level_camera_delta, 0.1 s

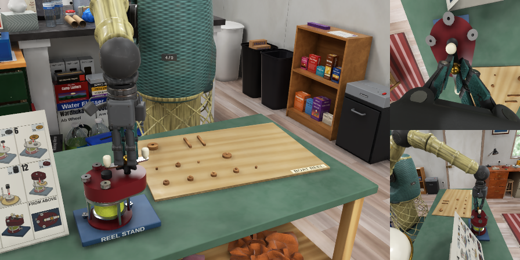R -153 451 822, 0 100 0, -1 0 100, 18. Camera 631, 1 42 91, 100 -2 0

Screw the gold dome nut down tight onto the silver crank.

R499500500500552500491
